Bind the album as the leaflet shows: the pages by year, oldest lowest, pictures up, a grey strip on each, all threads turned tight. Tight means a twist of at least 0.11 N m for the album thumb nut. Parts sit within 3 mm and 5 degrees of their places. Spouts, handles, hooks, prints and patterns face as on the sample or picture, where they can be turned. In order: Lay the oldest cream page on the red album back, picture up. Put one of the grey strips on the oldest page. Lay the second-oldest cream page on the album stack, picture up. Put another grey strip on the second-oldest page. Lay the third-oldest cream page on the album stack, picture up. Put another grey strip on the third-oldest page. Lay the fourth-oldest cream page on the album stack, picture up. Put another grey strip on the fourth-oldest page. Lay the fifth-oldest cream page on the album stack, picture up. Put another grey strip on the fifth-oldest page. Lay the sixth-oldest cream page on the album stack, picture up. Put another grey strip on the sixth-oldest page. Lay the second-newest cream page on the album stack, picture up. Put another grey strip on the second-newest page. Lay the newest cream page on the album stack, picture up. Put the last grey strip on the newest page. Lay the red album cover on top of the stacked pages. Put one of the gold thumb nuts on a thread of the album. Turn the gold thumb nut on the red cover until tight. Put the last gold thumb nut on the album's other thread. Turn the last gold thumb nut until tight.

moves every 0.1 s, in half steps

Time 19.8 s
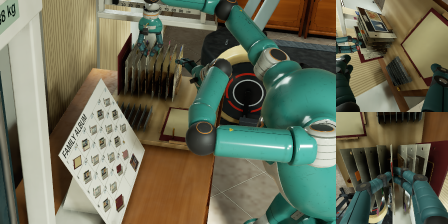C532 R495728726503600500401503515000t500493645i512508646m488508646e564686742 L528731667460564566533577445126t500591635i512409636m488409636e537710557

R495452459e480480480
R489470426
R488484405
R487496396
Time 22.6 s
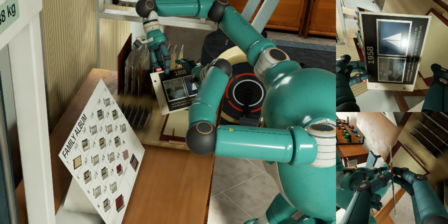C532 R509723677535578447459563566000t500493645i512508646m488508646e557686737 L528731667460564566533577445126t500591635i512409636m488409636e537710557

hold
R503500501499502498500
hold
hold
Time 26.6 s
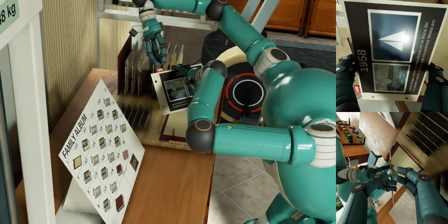C532 R504715684535578448458563565017t500483645i512517646m488516647e554684734 L525738672459566562534575443126t500583641i512418641m488418641e537712563

R437530511513474518500t500505500i500495500m500495500 L505504498493488490500
R435538507513474520500t500505500 L507506497491482484500
R435538507512472523500t500505500i500495500m500495500 L511506495489480481500
R433536508512472523500t500505498i500496498m500495498 L514506496488478477500
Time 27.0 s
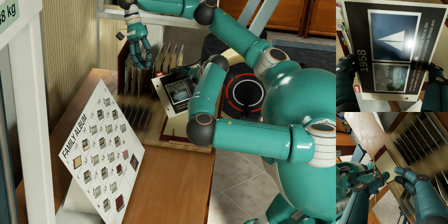C532 R492722687533586460440552561010t500486645i512513647m488513647e543685724 L526739672459573555546568443126t500583641i512418641m488418641e537709568

R435536507513474520500t500501500i500499500m500499500 L513508494488476477500
R435538507513474520500 L515510495488474477500
R440540507513474520500 L513510494486474478500
R446542507513474520500e478504461 L511510495486476478500
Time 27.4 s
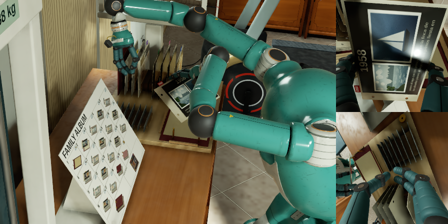C532 R476731689525594477420534549006t500488645i512511646m488511647e534688713 L530741670465585538569551449126t500583641i512418641m488418641e539707576

R454544505511476519500 L509512496488476477500
R461546502510478517500 L507514492488474477500
R470550500509480516500 L506516493486476478500
R475552498509480516500 L506518493486476478500
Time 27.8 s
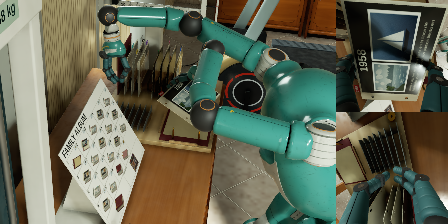C532 R467741690517598488409520536007t500488645i512511647m488511647e531690709 L532745668475594524585533459126t500583641i512418641m488418641e540706582

R479552498509482516500 L503520492486476478500e508496523
R483550497508484514500 L500522491486476478500
R485548496509484511500 L500522489486476478500
R483550497509484511500 L500524489486476478500
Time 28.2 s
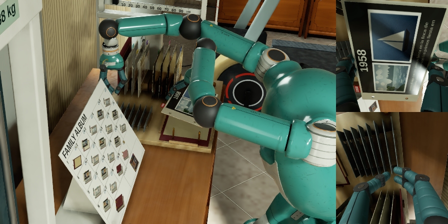C532 R463752690508600496403509524007t500488645i512511647m488511647e530694710 L532749666488599510595514473126t500583641i512418641m488418641e542707587

R486544498507484510500 L499526492487478480500
R490534498503488507500 L499532494489482485500
R495518498502494505500 L500532496493488490500
R497508499 L499526498
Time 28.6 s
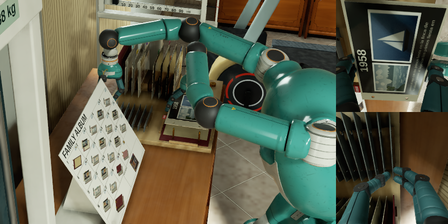C532 R461760690503600501401503515007t500488645i512511647m488511647e530697710 L532756664499600501599501486126t500582641i512418641m488418641e543710591

L500518500
hold
L500502500
hold
hold
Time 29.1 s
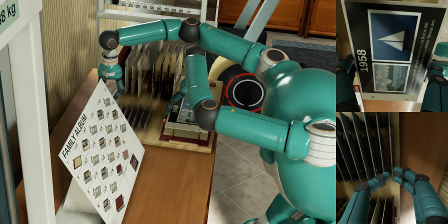C532 R460760690503600501401502515007t500488645i512511647m488511647e530697710 L532758664500600501599501486126t500582641i512418641m488418641e543712591

hold
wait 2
R499512503 L503502501498500501500
R499524503 L504506500498502501500
R499528503501498502500 L503508501
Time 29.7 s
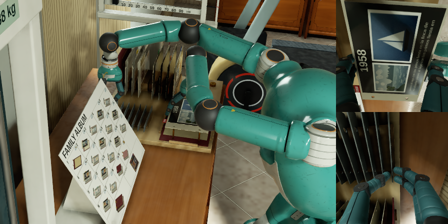C532 R460763690502600501401502515007t500488645i512511647m488511647e530698710 L533759664499600500599501485126t500582641i512418641m488418641e543712591

R498522501 L500508500
R498512501 L500508500
R500504500t500504500i500496500m500495500 L502508499
Rt500505500i500495500m500494500 L502508499
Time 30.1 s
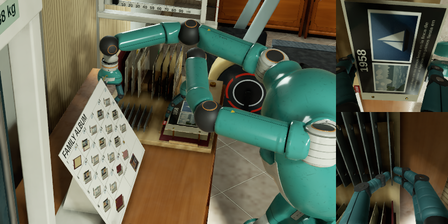C532 R460766690502600501401502515003t500490645i512510647m488509647e530699711 L533761664499600500599501485126t500582641i512418641m488418641e543713591

R500500500t500505500i500495500m500494500 L500508500
Rt500501500i500498500m500498499 L498508501
Rt500508496i500494497m500493496 L500508500
Rt500517491i500488494m500487493 L500506500
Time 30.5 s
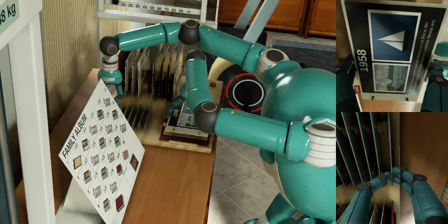C532 R460766690502600501401501515000t500491646i512508647m488507647e530699711 L533763664499600500599501485126t500582641i512418641m488418641e543714591

Rt500522487i500483491m500482491
Ri500484492
Rt500521488
hold
Rm500482491
L500500500
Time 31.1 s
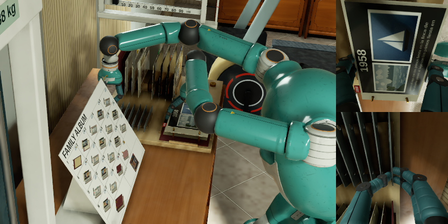C532 R460766690502600501401501515000t500493645i512507646m488507646e530699711 L533763664499600500599501485126t500582641i512418641m488418641e543714591

L500508500
L500516500
L500518500
L500514500
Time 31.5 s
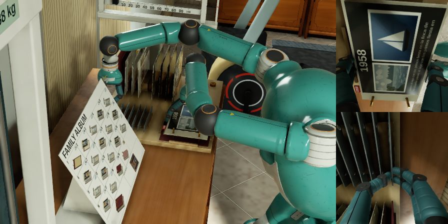C532 R460766690502600501401501515000t500493645i512507646m488507646e530699711 L533766664499600500599501485126t500582641i512418641m488418641e543716591

hold
Lt500489505i500509504m500509504
Lt500496502i500503502m500503502
L500498500t500501500i500499500m500499500
Lt500502499i500498499m500498499
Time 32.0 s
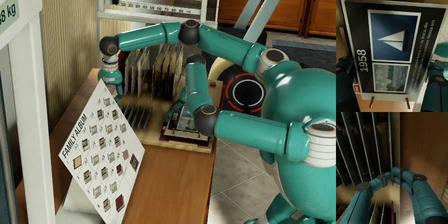C532 R460766690502600501401501515000t500493645i512507646m488507646e530699711 L533767664499600500599501485126t500584640i512416641m488416641e543716591

L500494500t500502498i500498498m500498498
L500478500
R500496500 L500462500t500496503i500504503m500505503
R500482500e501486497 L500448500t500491506i500510507m500511507
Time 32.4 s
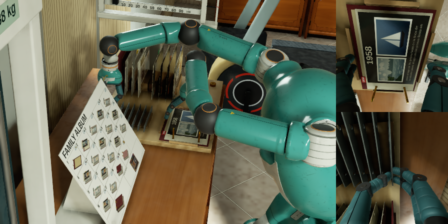C532 R460765690502600501401502514000t500493645i512507646m488507646e530699711 L533762664499600500599501485126t500585639i512416640m488416640e543714591

R500464500e503478497 L501438497501500502500t500490506
R506446499499502498500e504474498 L500440491503506507500t500489504i500513504m500512504
R515438495498506495500 L499450483508514514500t500491502i500514502m500513502
R535454491492516488500 L497464477510520517500i500512500m500512500
